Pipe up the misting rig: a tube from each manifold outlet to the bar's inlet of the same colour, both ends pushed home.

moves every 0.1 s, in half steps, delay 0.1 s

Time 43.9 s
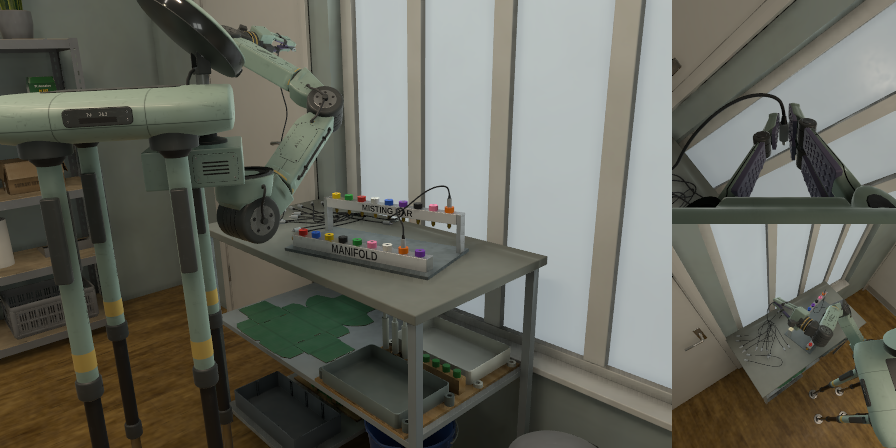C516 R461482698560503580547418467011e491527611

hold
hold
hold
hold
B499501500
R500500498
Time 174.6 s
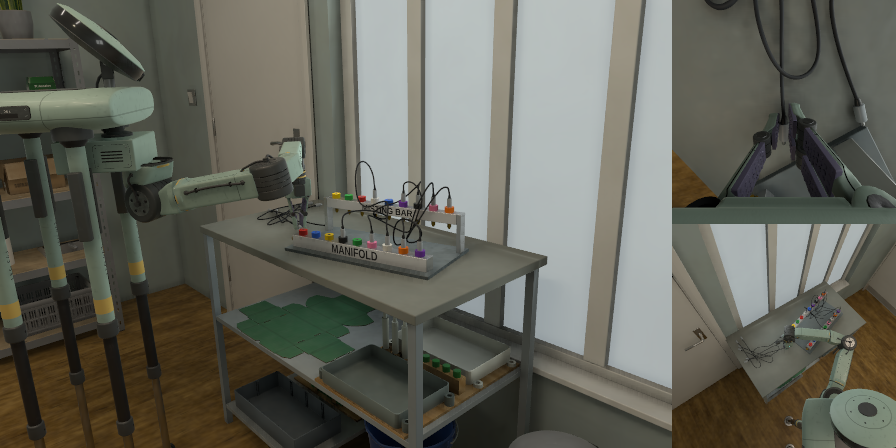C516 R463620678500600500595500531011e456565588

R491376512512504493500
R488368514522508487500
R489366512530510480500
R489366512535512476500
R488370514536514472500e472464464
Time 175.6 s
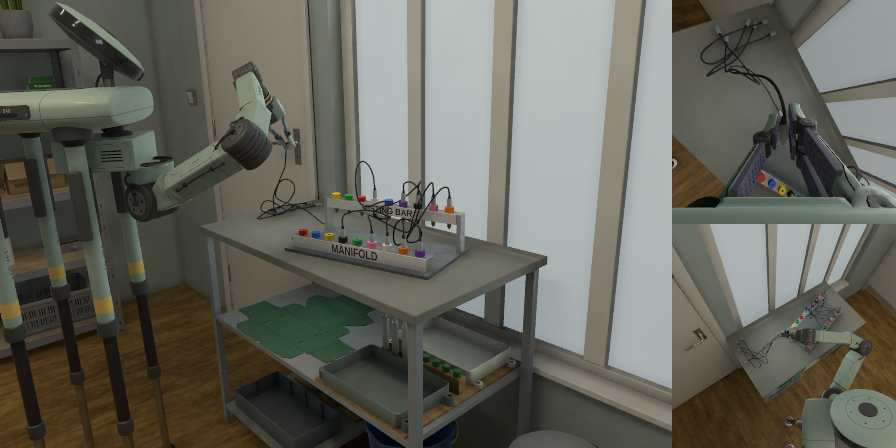C516 R457553684541581542588453503011e444543578

R493374494536516455500e489484495
R495370486534516453500e488484497
R498370481534518455500e478474490
R499368477530518454500e474468489
R502368476525516457500e492480508
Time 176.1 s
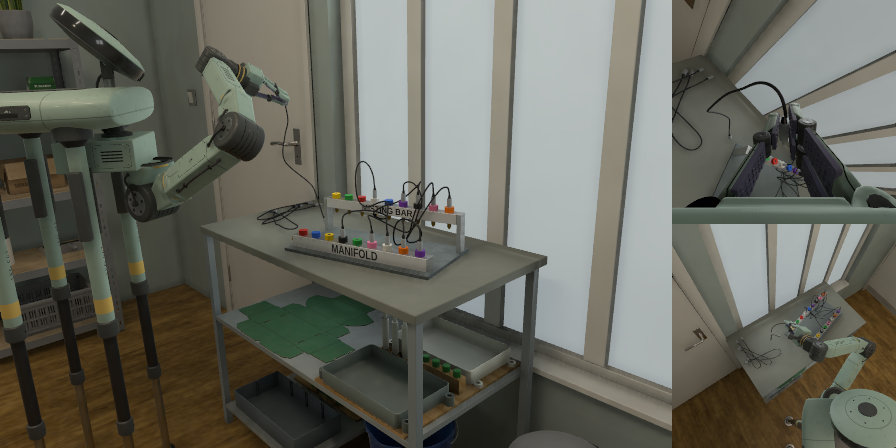C516 R456518681574541553561427471011e439537576

R504372476522516460500e495480513
R503386478518512467500e486476507
R502402482512510476500e493480513
R503430486505506487500e508494525
R504458493503502495500e509498523
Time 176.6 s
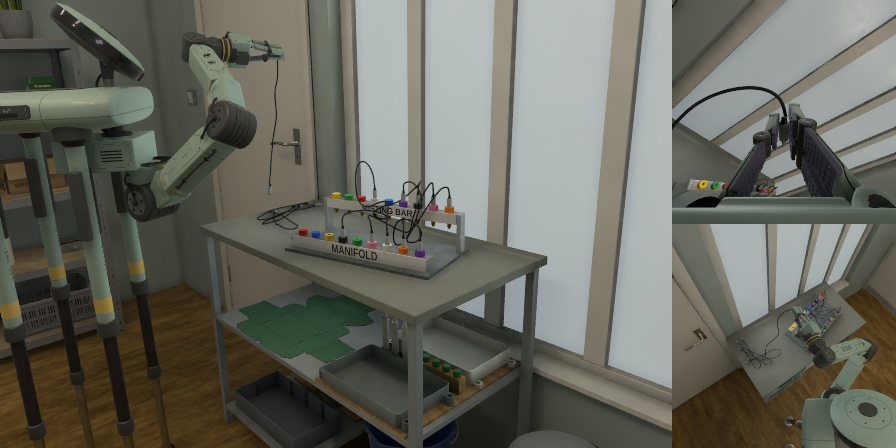C516 R455486675588506548532418452011e436531578

R503478497
R500488498
R500494500
R502498500
hold
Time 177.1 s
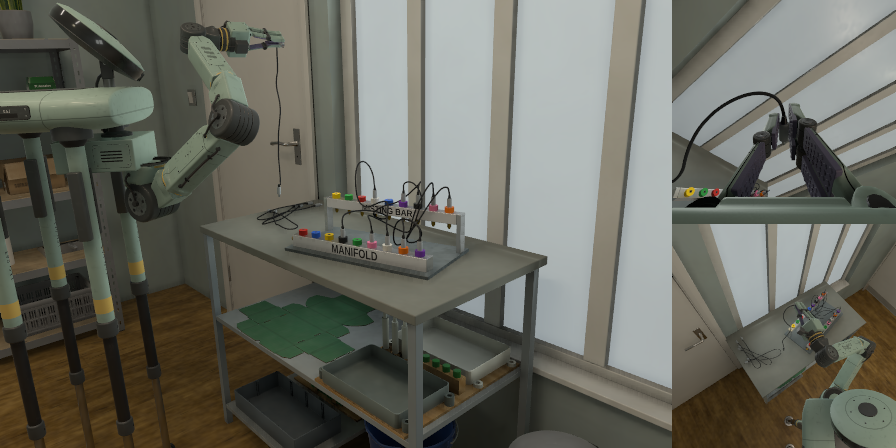C516 R456480674588503547529418450011e437530581

hold
hold
hold
hold
hold
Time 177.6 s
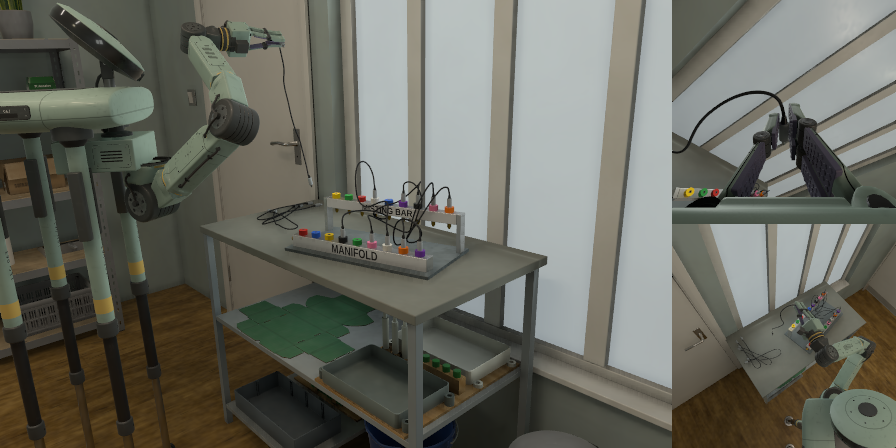C516 R456480674588503547529418450011e437530581

hold
hold
hold
hold
hold
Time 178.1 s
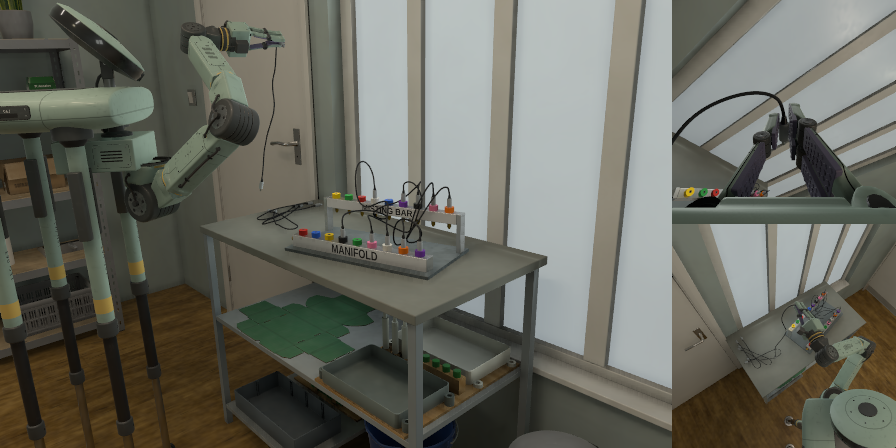C516 R456480674588503547529418450011e437530581

hold
hold
hold
hold
hold
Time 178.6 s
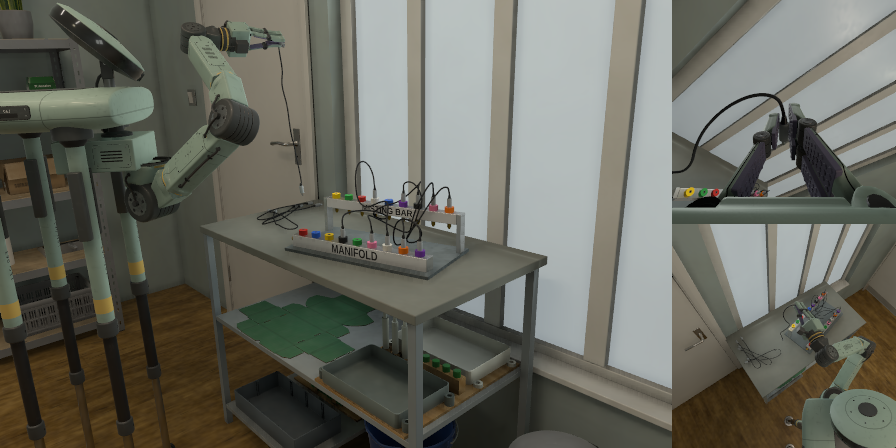C516 R456480674588503547529418450011e437530581

hold
hold
hold
hold
hold
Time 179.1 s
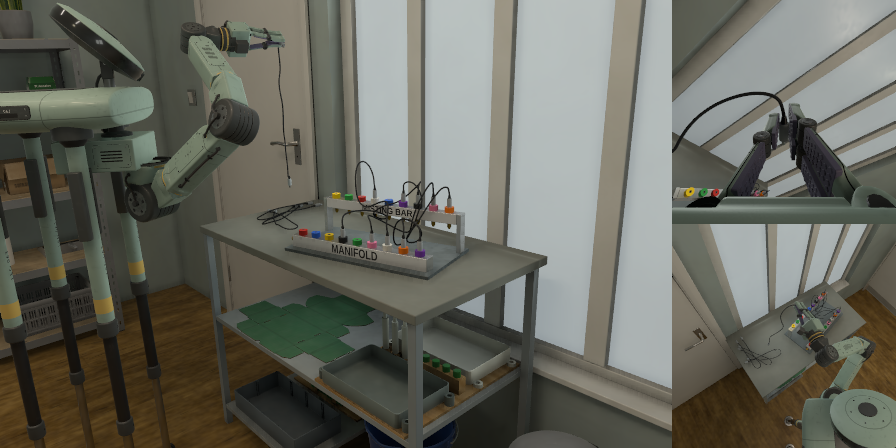C516 R456480674588503547529418450011e437530581

hold
hold
hold
hold
hold
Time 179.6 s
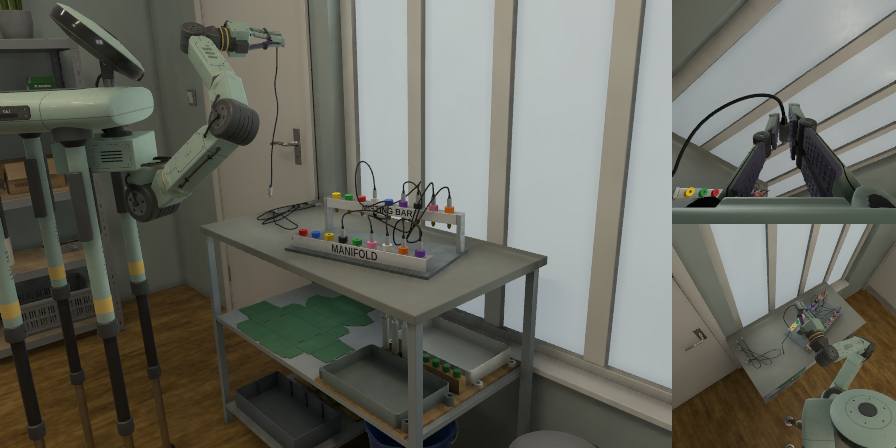C516 R456480674588503547529418450011e437530581

hold
hold
hold
hold
hold
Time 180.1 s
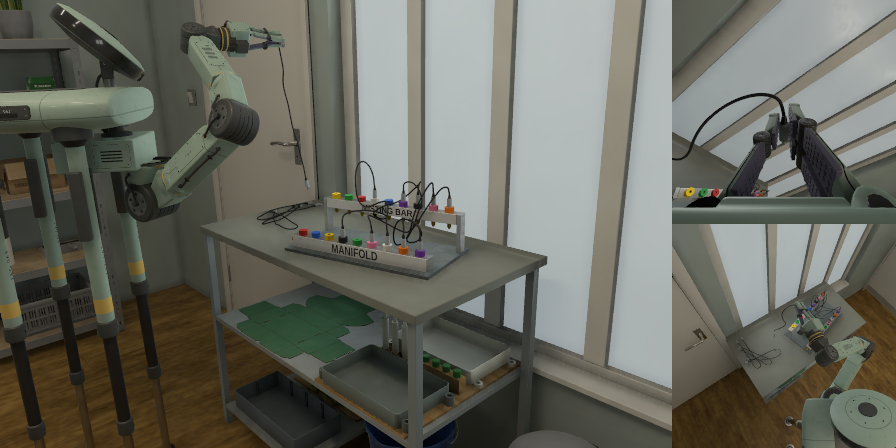C516 R456480674588503547529418450011e437530581

hold
hold
hold
hold
hold
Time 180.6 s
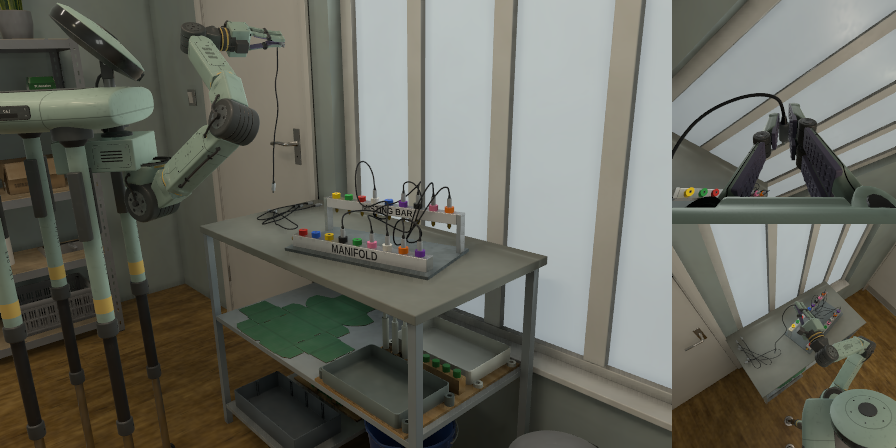C516 R456480674588503547529418450011e437530581

hold
hold
hold
hold
hold
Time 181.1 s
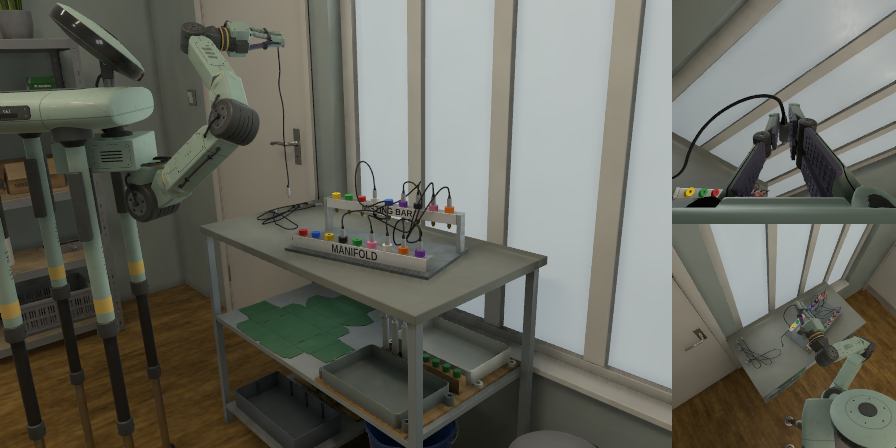C516 R456480674588503547529418450011e437530581

hold
hold
hold
hold
hold
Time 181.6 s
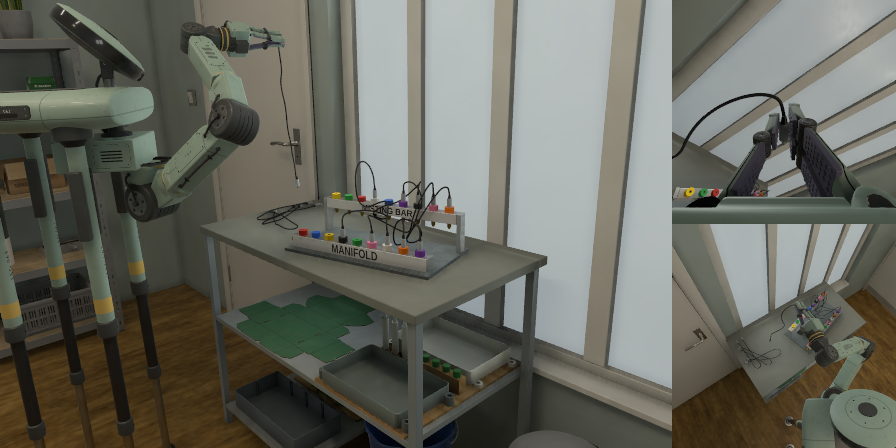C516 R456480674588503547529418450011e437530581

hold
hold
hold
hold
hold
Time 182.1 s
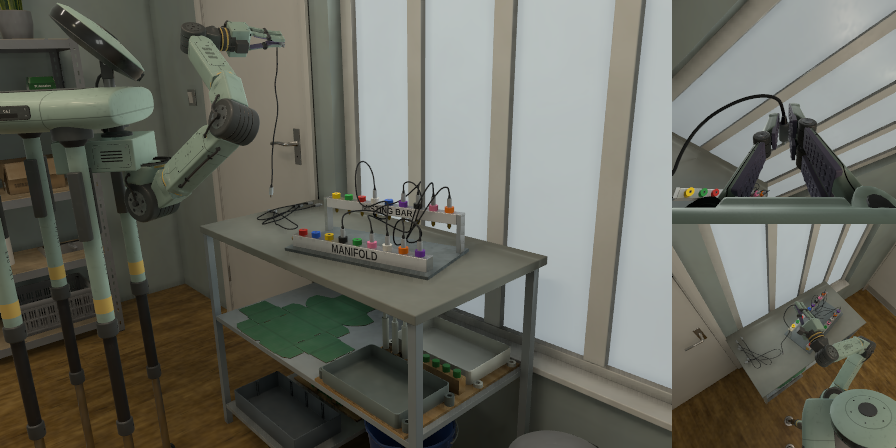C516 R456480674588503547529418450011e437530581

hold
hold
hold
hold
hold
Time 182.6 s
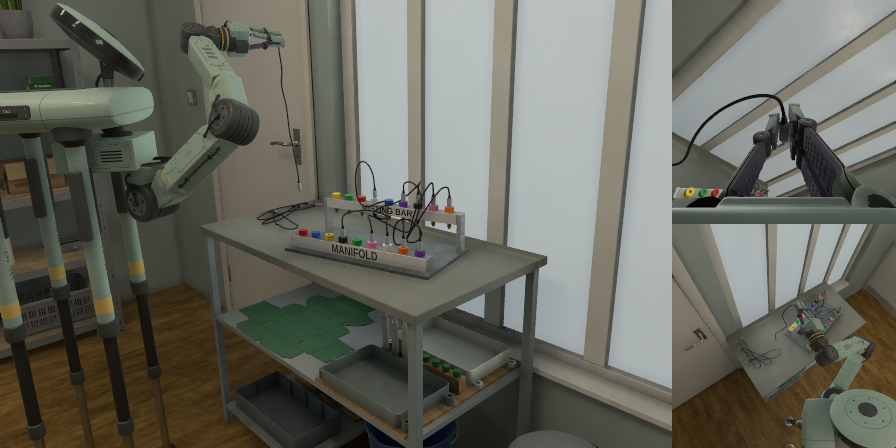C516 R456480674588503547529418450011e437530581

hold
hold
hold
hold
hold
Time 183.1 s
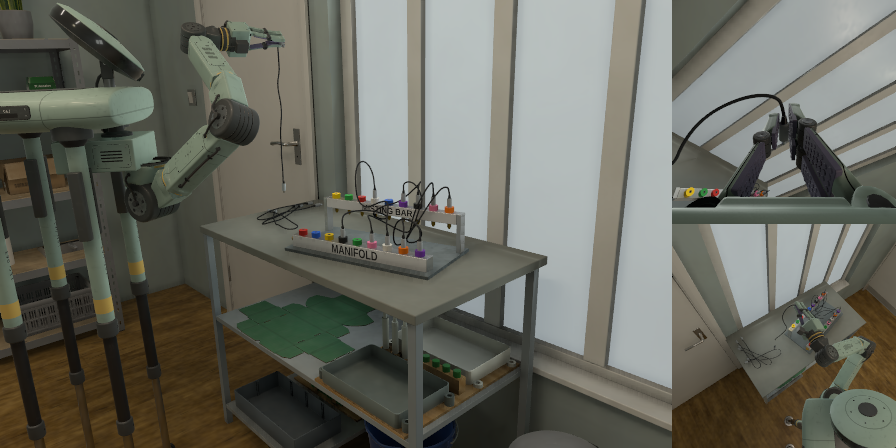C516 R456480674588503547529418450011e437530581

hold
hold
hold
hold
hold
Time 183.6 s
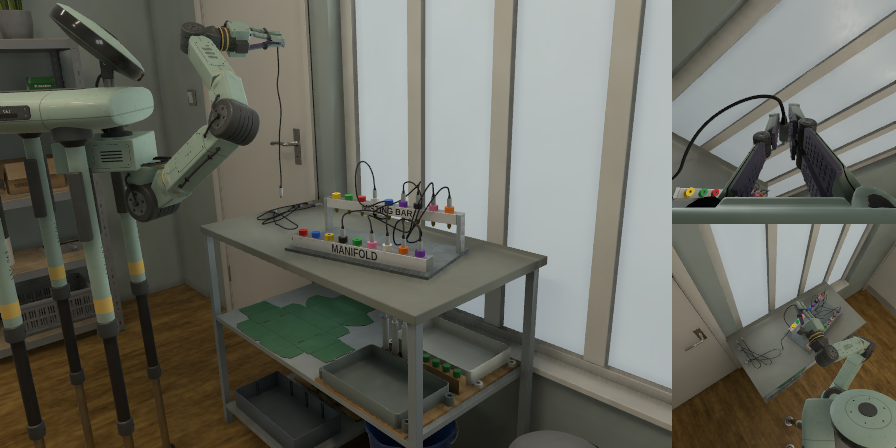C516 R456480674588503547529418450011e437530581

hold
hold
hold
hold
hold
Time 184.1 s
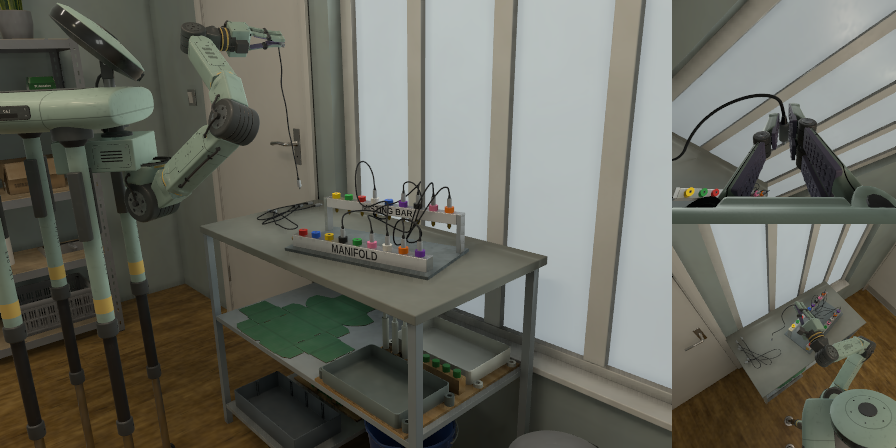C516 R456480674588503547529418450011e437530581

hold
hold
hold
hold
hold
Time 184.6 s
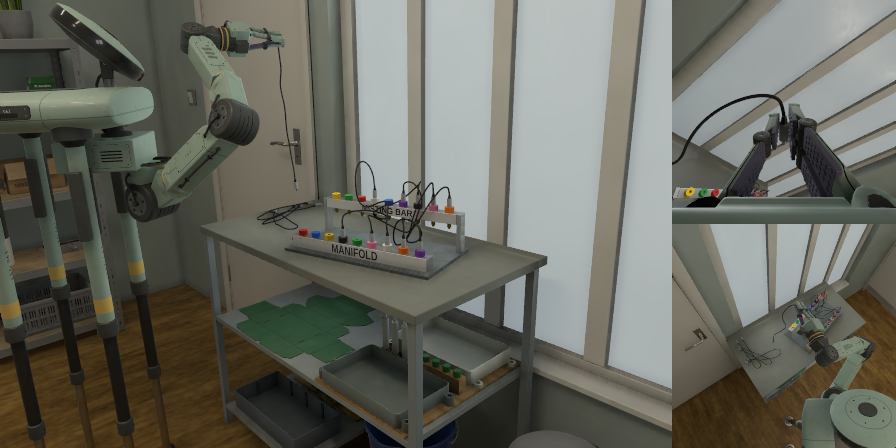C516 R456480674588503547529418450011e437530581

hold
hold
hold
hold
hold
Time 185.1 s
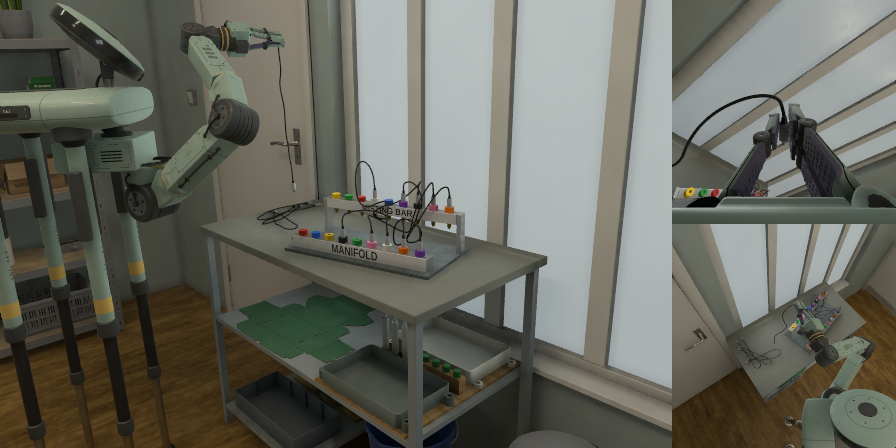C516 R456480674588503547529418450011e437530581

hold
hold
hold
hold
hold
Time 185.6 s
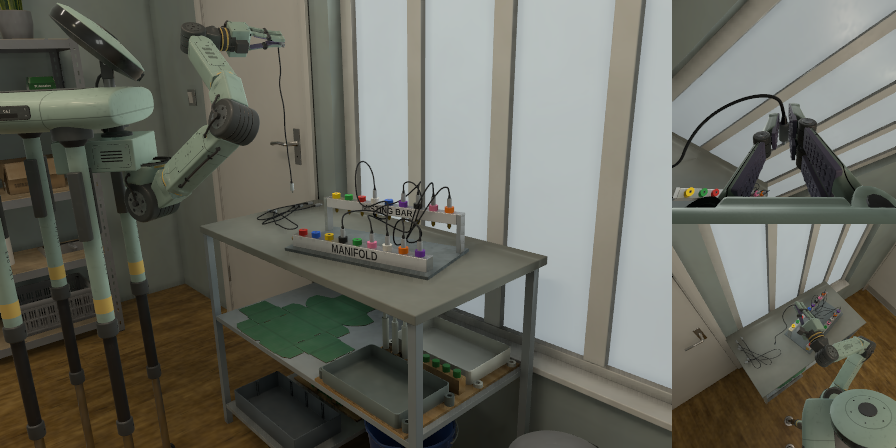C516 R456480674588503547529418450011e437530581

hold
hold
hold
hold
hold
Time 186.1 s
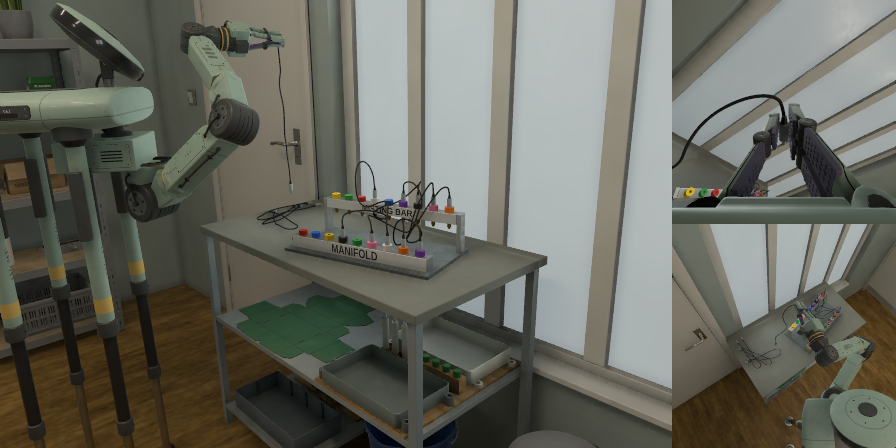C516 R456480674588503547529418450011e437530581

hold
hold
hold
hold
hold
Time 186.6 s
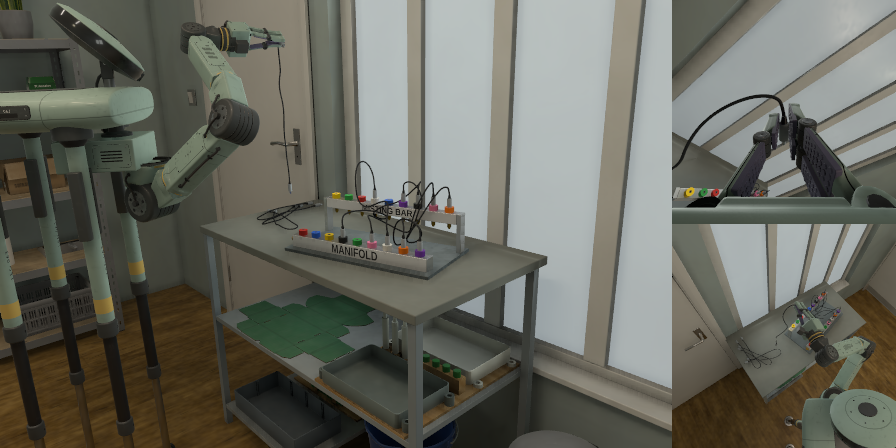C516 R456480674588503547529418450011e437530581

hold
hold
hold
hold
hold
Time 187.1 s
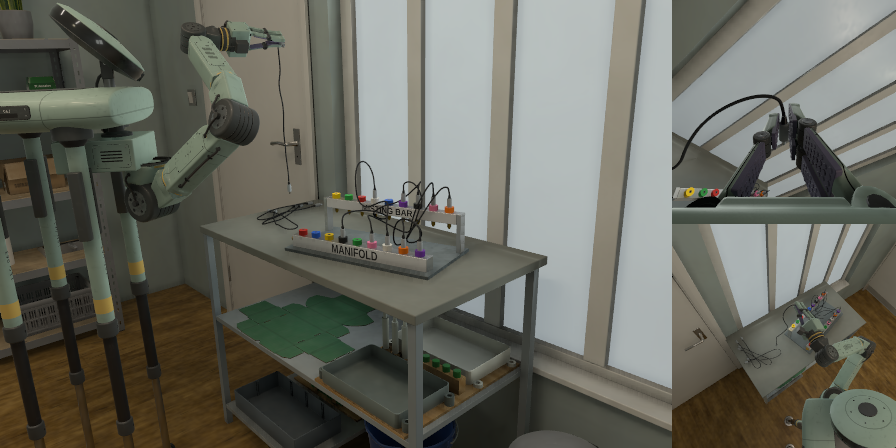C516 R456480674588503547529418450011e437530581

hold
hold
hold
hold
hold
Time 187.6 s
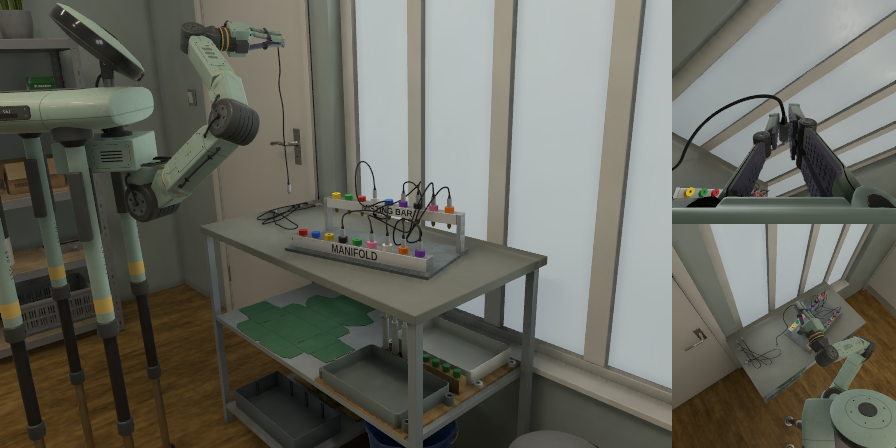C516 R456480674588503547529418450011e437530581

hold
R497524495
R494554492498500501500
R495586486497500505500e518542478
R497610481495498511500e523556473
